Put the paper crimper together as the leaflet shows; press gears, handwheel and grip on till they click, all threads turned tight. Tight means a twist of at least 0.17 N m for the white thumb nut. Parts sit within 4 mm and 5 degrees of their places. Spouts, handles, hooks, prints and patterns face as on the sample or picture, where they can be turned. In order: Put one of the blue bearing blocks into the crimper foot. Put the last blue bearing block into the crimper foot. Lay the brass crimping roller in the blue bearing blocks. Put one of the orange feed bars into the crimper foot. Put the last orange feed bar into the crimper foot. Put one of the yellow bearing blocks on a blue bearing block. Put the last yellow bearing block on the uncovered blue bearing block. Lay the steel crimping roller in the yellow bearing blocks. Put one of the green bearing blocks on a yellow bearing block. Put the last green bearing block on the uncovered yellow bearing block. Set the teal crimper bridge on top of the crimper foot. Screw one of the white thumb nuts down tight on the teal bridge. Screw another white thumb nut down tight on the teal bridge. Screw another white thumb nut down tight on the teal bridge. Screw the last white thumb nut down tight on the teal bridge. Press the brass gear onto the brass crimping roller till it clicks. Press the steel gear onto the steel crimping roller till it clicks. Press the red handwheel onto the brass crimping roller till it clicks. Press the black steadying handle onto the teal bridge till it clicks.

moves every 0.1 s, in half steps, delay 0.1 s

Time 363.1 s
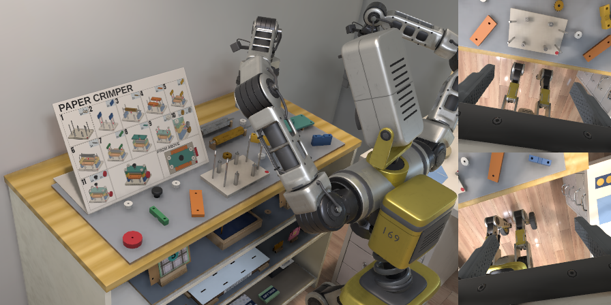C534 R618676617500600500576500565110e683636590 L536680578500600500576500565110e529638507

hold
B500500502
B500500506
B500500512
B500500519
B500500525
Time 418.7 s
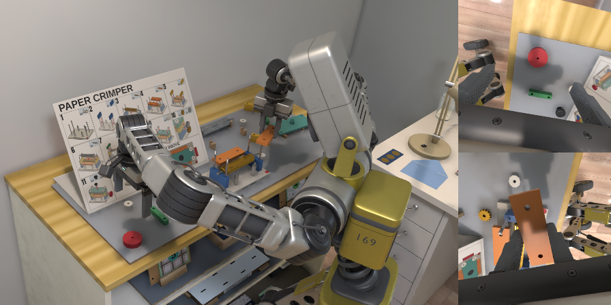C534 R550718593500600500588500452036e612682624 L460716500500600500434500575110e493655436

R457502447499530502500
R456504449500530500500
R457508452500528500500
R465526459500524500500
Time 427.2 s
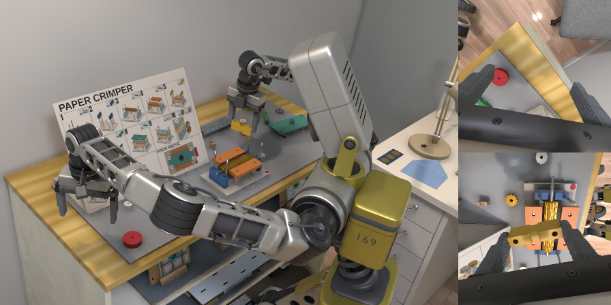C534 R529714593500600500582500442071e592679622 L437715484500600500401500512110e490662435

R449494411500522500500e422476474
R451494416499522502500
R458496424499520502500
R472500447499514502500
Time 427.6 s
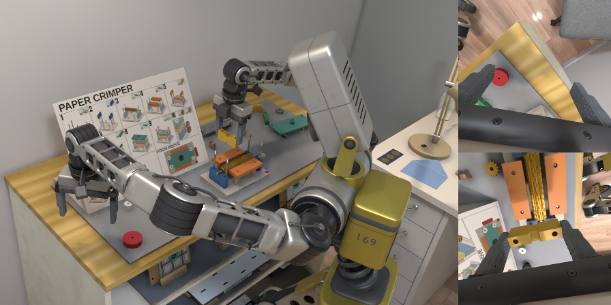C534 R519712575500600500571500430071e576674616 L437715484500600500401500512110e490662435

R485502470500508500500
R494502489
R497502497
hold
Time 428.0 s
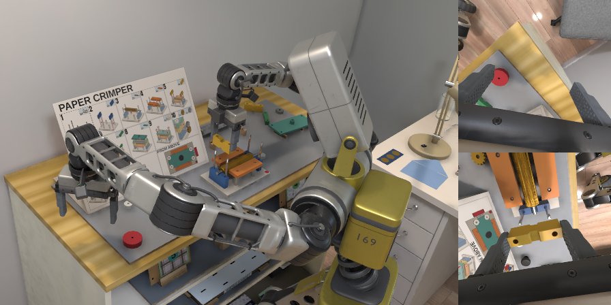C534 R516713571500600500569500427071e572674614 L437715484500600500401500512110e490662435

hold
R502510501
R502520501
R501526503
R501526503
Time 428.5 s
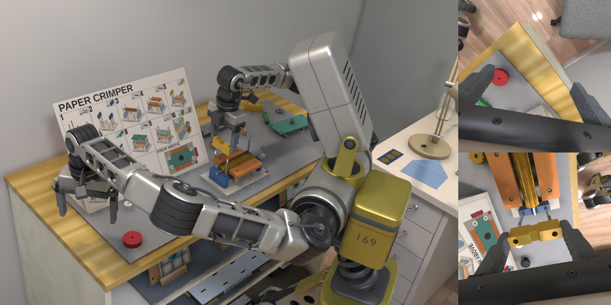C534 R517717571500600500569500427071e573676615 L437715484500600500401500512110e490662435

R500526500
R500524500
R500520500
R500518500
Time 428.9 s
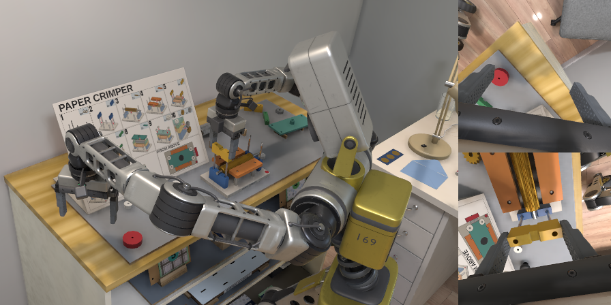C534 R517721571500600500569500428071e573678615 L437715484500600500401500512110e490662435

R500510500
hold
hold
R500516500
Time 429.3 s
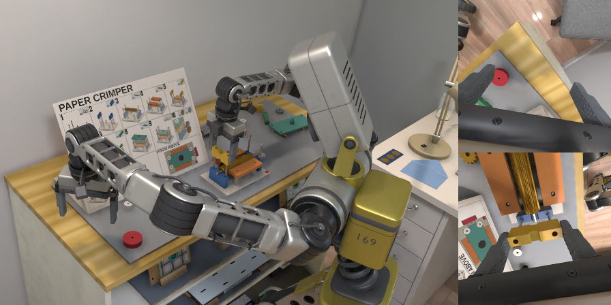C534 R517723571500600500569500428071e573679615 L437715484500600500401500512110e490662435

R500536500
R500552500
R500554500
R500538500
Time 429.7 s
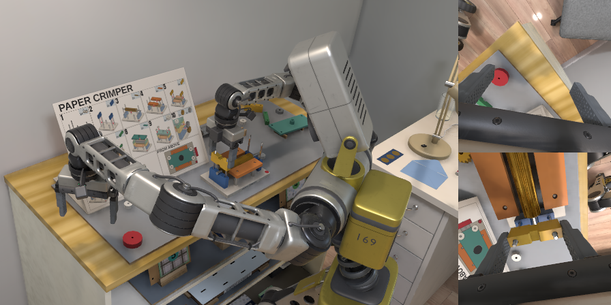C534 R517732571500600500569500428071e573683616 L437715484500600500401500512110e490662435

R500520500
hold
R500502500
hold
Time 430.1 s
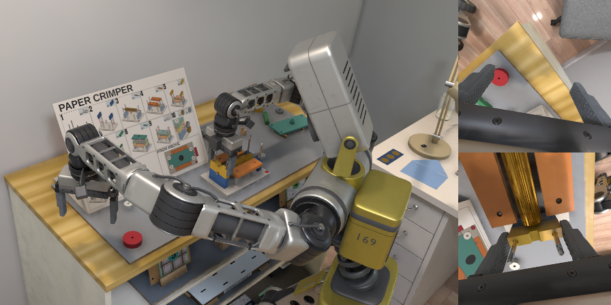C534 R517736571500600500569500428071e573685616 L437715484500600500401500512110e490662435

hold
R500500500500500500510
R500500500500500500509
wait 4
R500488500
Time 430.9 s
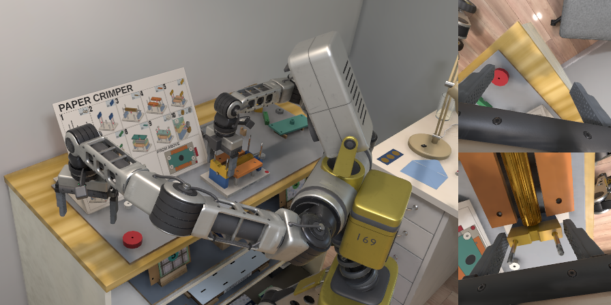C534 R517736571500600500569500428080e573685616 L437715484500600500401500512110e490662435

R500474500
R500456500
R501444503e502468496
R503442512500498500500
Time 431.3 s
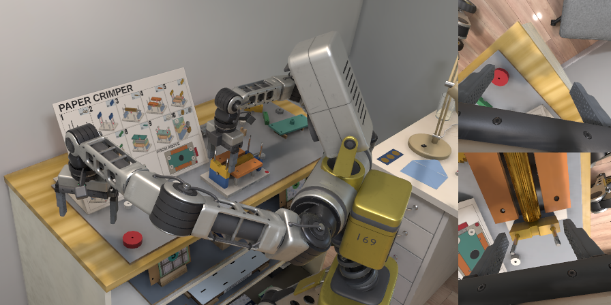C534 R517727571500600500569500428080e573680616 L437716484500600500401500512110e490662435

R508450527502494501508
R515466556504490500500
R520484580507488499500
R525494595507484499500
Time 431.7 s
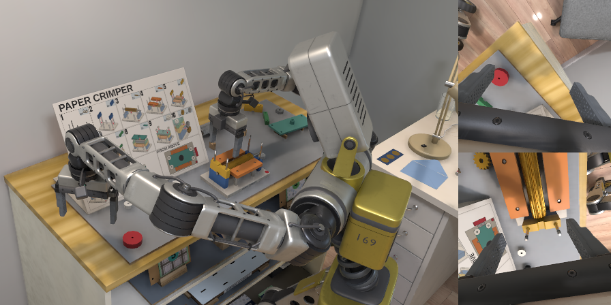C534 R520719583500600503574502432088e580678619 L437715484500600500401500512110e490662435

R528498603507482499500
R527498605507482499500
R526498602508484497500
R526502598508484497500
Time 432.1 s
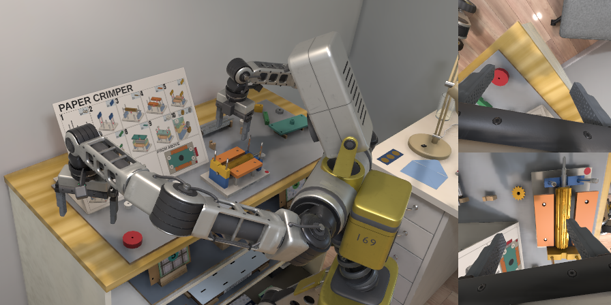C534 R525719603500600507581504442088e593680623 L437715484500600500401500512110e490662435

R527506596508484497500e544502508
R526512598508484497500
R527518600508482497500
R528524603508482497500
